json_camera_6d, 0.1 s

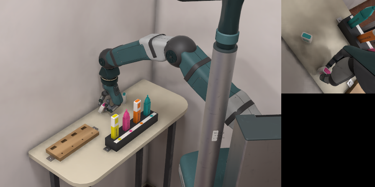R -145 50 1795, -56 50 66, 69 72 5, 7, tips 15 31 124, 15 62 126, 6 43 74. Base. Camera 1083, 3 -83 -56
{"arm": {"position": [-0.145, 0.050, 1.795], "rotation": [0.449, -0.488, 0.749, 0.693, 0.719, 0.053], "gripper": 0.007, "thumb": [0.015, 0.031, 0.124], "index": [0.015, 0.062, 0.126], "middle": [0.006, 0.043, 0.074]}, "base": [0.000, 0.000, 0.000]}

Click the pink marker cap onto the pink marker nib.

{"arm": {"position": [-0.145, 0.050, 1.795], "rotation": [0.449, -0.488, 0.749, 0.693, 0.719, 0.053], "gripper": 0.003, "thumb": [0.015, 0.034, 0.123], "index": [0.016, 0.060, 0.125], "middle": [0.006, 0.043, 0.072]}, "base": [0.000, 0.000, 0.000]}
